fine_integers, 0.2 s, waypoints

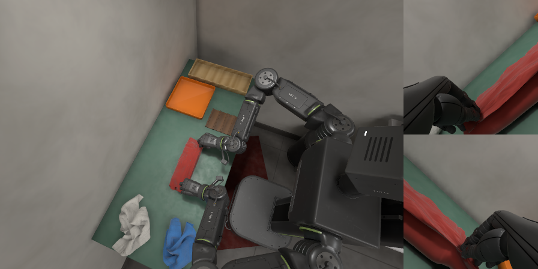R 512 -96 856, 38 0 -93, 93 0 38, 0, tips 12 38 105, 18 42 106, 5 43 106, -10 38 102, -23 40 91. L 508 103 858, 37 0 -93, -93 0 -37, 0, tips 14 -41 104, 18 -47 107, 3 -45 107, -11 -39 102, -23 -40 92. Base. Camera 383 213 1783, 15 -36 -92, -93 -36 -1
51201,-9611,85606,20065,20130,3904,0,1198,3766,10483,1801,4231,10558,463,4288,10619,-1028,3826,10227,-2276,3963,9132,50820,10335,85755,-20106,20145,-3929,0,1381,-4063,10426,1837,-4721,10686,290,-4476,10696,-1074,-3854,10211,-2320,-4008,9193,0,0,0

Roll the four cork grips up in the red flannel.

50648,-9648,85191,20104,20167,3831,0,1886,7642,7983,1506,1946,9295,403,2935,9811,-1026,3895,10224,-2307,4005,9129,50204,10379,85232,-20121,20172,-3863,0,1860,-7742,7940,1589,-2178,9377,445,-2910,9821,-1073,-3847,10211,-2332,-4033,9190,13,-13,2
